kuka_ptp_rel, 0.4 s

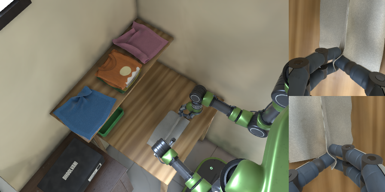R joints -4 -6 101 12 -104 -3, 471 -141 871, 48 26 -84, 86 1 50, 0, tips 0 -11 141, 12 -3 144, -12 -3 144. L joints -11 -6 100 14 -102 5, 465 98 867, 49 -26 -83, -86 0 -50, 0, tips 0 5 143, 12 -3 146, -12 -3 146. Torso joints 738. Base. Camera 204 497 2493, 29 -34 -90, -81 -58 -4

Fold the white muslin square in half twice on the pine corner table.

R: PTP_REL {A1 0.20, A2 3.58, A3 -6.27, A4 0.15, A5 1.17, A6 -0.46}
L: PTP_REL {A1 0.54, A2 3.18, A3 -5.76, A4 -0.02, A5 1.27, A6 -0.86}
